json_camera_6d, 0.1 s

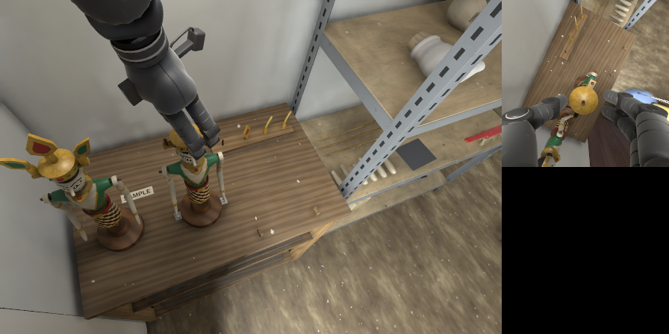R -117 -68 506, 5 40 92, 70 64 -32, 62, tips 0 -43 177, 15 41 178, -15 42 178. Base. Camera 801, 9 -49 -87
{"arm": {"position": [-0.117, -0.068, 0.506], "rotation": [0.711, -0.658, 0.246, 0.701, 0.638, -0.319], "gripper": 0.062, "thumb": [0.000, -0.043, 0.177], "index": [0.015, 0.041, 0.178], "middle": [-0.015, 0.042, 0.178]}, "base": [0.000, 0.000, 0.000]}

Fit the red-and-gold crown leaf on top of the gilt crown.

{"arm": {"position": [-0.114, -0.084, 0.487], "rotation": [0.711, -0.659, 0.245, 0.701, 0.638, -0.319], "gripper": 0.043, "thumb": [0.000, -0.031, 0.177], "index": [0.015, 0.029, 0.178], "middle": [-0.015, 0.030, 0.178]}, "base": [0.000, 0.000, 0.000]}
